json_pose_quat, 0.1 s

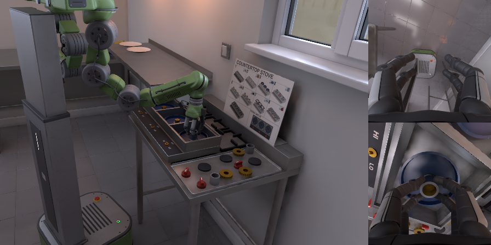R 383 -455 82, 0 0 -100, 97 25 0, 15, tips 19 -16 145, 18 15 146, -18 15 145, -18 -16 145. L 90 453 121, 0 0 -100, 100 6 0, 60, tips 18 38 147, 18 -38 146, -18 -38 146, -18 38 146. Base. Camera -521 -1318 728, 63 65 -43, 73 -68 5
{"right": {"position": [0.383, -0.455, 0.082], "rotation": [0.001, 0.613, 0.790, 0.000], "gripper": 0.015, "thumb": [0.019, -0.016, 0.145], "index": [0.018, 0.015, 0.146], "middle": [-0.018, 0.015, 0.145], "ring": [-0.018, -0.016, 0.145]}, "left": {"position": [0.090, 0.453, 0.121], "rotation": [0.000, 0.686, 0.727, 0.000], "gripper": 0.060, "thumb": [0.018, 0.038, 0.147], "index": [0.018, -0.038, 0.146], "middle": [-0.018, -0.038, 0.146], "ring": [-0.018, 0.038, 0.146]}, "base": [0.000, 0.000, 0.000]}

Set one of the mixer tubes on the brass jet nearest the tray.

{"right": {"position": [0.383, -0.455, 0.081], "rotation": [0.001, 0.613, 0.790, -0.001], "thumb": [0.019, -0.017, 0.145], "index": [0.018, 0.016, 0.146], "middle": [-0.018, 0.016, 0.145], "ring": [-0.018, -0.017, 0.145]}, "left": {"index": [0.018, -0.039, 0.147], "middle": [-0.018, -0.039, 0.147], "ring": [-0.018, 0.039, 0.147]}}
